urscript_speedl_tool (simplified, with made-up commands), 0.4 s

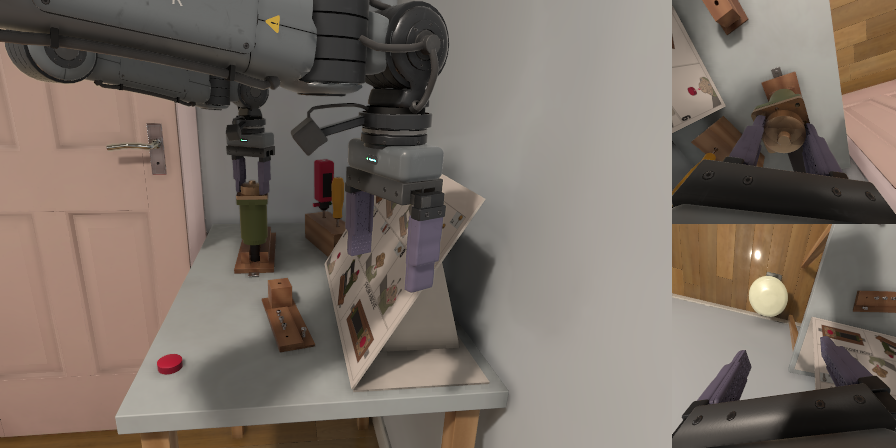R 57 175 423, 0 100 0, -51 0 86, 94. L -185 224 952, 0 100 0, -93 0 37, 51. Base. Camera 414, 1 31 95, 100 -2 0

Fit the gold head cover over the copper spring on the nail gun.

right: speedl(in_tool([0.000, 0.000, 0.000, 0.00, 0.00, 0.00]), a=5)
right: rq_move(0)
left: speedl(in_tool([0.000, 0.000, -0.007, 0.00, -0.01, 0.00]), a=5)
left: rq_move(88)
set_base([0.000, 0.000, 0.000])
